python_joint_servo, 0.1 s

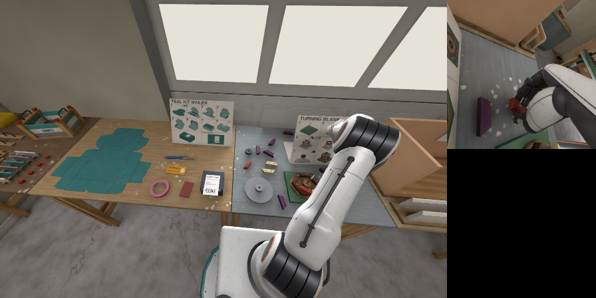R joints 32 48 80 -61 85 84, 501 -420 51, -14 15 -98, -61 -80 -3, 18, tips 21 48 176, 33 87 177, 9 87 177, -14 57 86, -30 57 77. Torso joints 576. Base. Camera 20 161 799, 65 6 -76, 9 -100 0
arm.servo_j([0.560, 0.833, 1.393, -1.057, 1.477, 1.471])
arm.gripper.move(0.018)
arm.move_thumb(0.021, 0.048, 0.176)
arm.move_index(0.033, 0.087, 0.177)
arm.move_middle(0.009, 0.087, 0.177)
arm.move_ring(-0.014, 0.057, 0.086)
arm.move_little(-0.030, 0.057, 0.077)
torso.move(0.576)
base.move(0.000, 0.000, 0.000)

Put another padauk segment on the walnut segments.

arm.servo_j([0.512, 0.675, 1.593, -1.088, 1.362, 1.456])
arm.gripper.move(0.003)
arm.move_thumb(0.022, 0.057, 0.174)
arm.move_index(0.032, 0.082, 0.176)
arm.move_middle(0.009, 0.083, 0.176)
arm.move_ring(-0.014, 0.058, 0.082)
arm.move_little(-0.030, 0.058, 0.075)
